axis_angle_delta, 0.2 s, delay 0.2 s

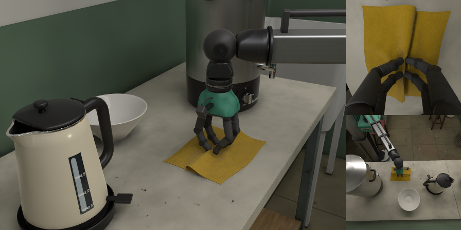R 417 -690 16, 0 0 -100, 2 -100 0, 3, tips 18 -5 147, 18 13 147, -18 8 147, -18 -8 147. Camera 1111 -345 479, -74 -51 -44, -55 83 -3

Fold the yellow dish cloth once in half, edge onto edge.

position: 0.0 0.0 -0.1; rotation: 0.91 -0.40 -0.02 0.1; gripper: 0.0; thumb: 0.0 2.5 -1.6; index: 0.0 -3.7 -2.2; middle: 0.0 -3.6 -2.5; ring: 0.0 3.6 -2.4
